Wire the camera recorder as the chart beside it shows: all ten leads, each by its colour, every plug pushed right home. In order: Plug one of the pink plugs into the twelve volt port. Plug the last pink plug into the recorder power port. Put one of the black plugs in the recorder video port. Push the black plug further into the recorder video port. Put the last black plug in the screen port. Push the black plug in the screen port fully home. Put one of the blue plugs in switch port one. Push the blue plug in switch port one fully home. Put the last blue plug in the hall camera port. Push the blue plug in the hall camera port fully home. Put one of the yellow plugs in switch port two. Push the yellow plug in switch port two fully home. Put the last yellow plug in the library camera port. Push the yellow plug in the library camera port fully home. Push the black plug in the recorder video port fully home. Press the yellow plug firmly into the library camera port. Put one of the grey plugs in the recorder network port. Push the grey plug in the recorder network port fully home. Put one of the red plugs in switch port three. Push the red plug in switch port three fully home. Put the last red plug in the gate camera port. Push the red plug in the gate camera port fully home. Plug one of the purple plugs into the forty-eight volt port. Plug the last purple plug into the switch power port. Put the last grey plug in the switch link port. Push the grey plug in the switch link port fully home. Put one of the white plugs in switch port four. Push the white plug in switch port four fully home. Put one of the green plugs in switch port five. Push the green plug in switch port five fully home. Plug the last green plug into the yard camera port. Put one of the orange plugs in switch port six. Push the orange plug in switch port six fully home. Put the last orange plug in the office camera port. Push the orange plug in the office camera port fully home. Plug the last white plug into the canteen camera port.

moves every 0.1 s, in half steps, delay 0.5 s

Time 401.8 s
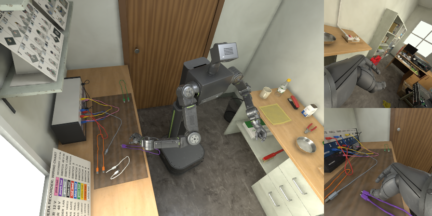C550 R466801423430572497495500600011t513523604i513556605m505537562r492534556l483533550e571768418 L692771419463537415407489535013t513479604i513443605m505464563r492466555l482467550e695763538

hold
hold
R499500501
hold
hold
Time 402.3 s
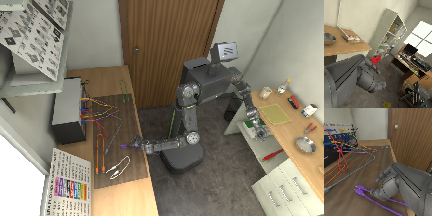C550 R467808423430572498497500600011t513523604i513556605m505537562r492534556l483533550e571770419 L692771419464537415407489535013t513479604i513443605m505464563r492466555l482467550e695763538

hold
hold
R499500501
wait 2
R489504503500502497500t500502500i500499500
R478510504500504494500t501506499i501494499m500500499r500500499l500500499
R465518503500508492500t500502500i500498500m500500501r499500500l499500500
R456524504499510489500t500503499i500497499m500501500
R462528503498510490500t500508498i501493498m500500498r500500498l500500499
R470530503498508493500t500501500i500499500m500500499r501500500l501500500
R483526504498504496500t500504499i500495499m500500499r500500499l501500499
R492524503t499495501i499504501m500500502r500500501l500500501
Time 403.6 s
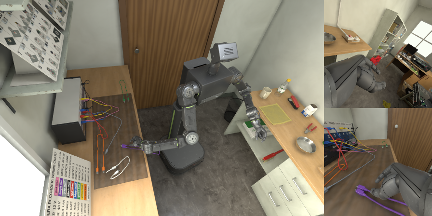C550 R464810424432573499499500600006t513526604i513552605m505536562r492534555l482533550e567770418 L692771419463537415407489535013t513479604i513443605m505464563r492466555l482467550e695763538

R497518503
R500514500m500500501
hold
Rt500499501
hold
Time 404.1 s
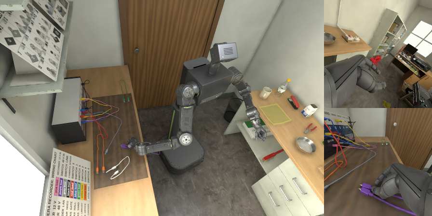C550 R459815424435576502504500600000t513530603i513548604m505537561r492534555l482533549e558770417 L691771418463537415407489535013t513479604i513443605m505464563r492466555l482467550e695763538

hold
hold
hold
hold
R496502502
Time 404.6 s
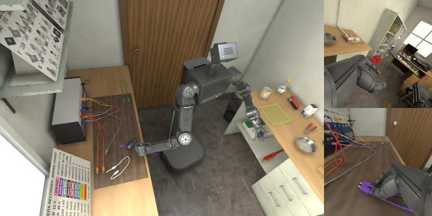C550 R459817424436576502503500600006t513526604i513552605m505537562r492534555l482533550e558771418 L692771419464537415407489535013t513479604i513443605m505464563r492466555l482467550e695763538

R493502502t499503500i500499501
Rt499505500i500497501
R494500500t499505500i500496500
Rt500505500i501494500
Rt500506500i501494500
Rt500506500i501494500
Rt499506499i501493498
Rt500508499
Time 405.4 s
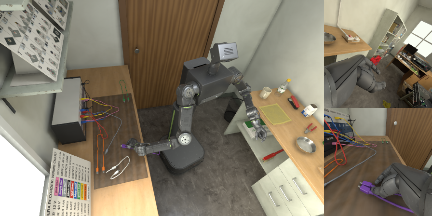C550 R458817424436576502503500600001t513530605i513550606m505537562r492534555l482533550e557771418 L692771419463537415407489535013t513479604i513443605m505464563r492466555l482467550e695763538

Rt500509497i501491497m500500499r500500499l500500499
Rm500500497r500500498l500500498
Rt500509497r500500497
Ri501492497m500500497l501500498
Rm500500498r500500498l501500498
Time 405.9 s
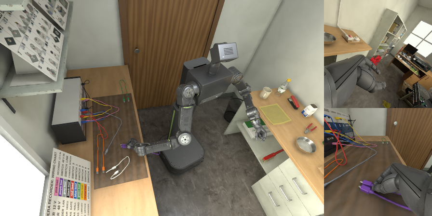C550 R458817424436576502503500600000t513533606i514546606m505537562r492534555l482533550e557771418 L692771419464537415407489535013t513479604i513443605m505464563r492466555l482467550e695763538

R499500504t500510497i501491497m500500498r500501498
R496500507l500501498
R494498513t500510497m500500499
R488496522m500500499r500501499
R485496529t500510497i501492497
R482496535
